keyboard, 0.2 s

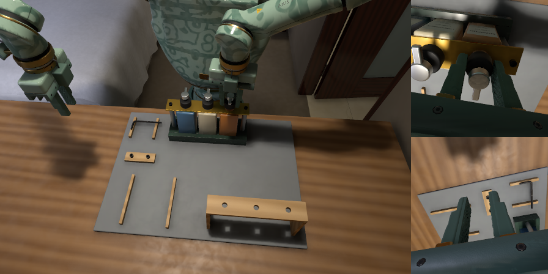R -331 458 417, -1 100 -1, 8 1 100, 25. L 60 532 494, -1 100 0, 98 1 -20, 31. Base. Camera 695, -1 82 58, 100 1 0

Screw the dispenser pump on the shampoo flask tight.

L> e23 x31
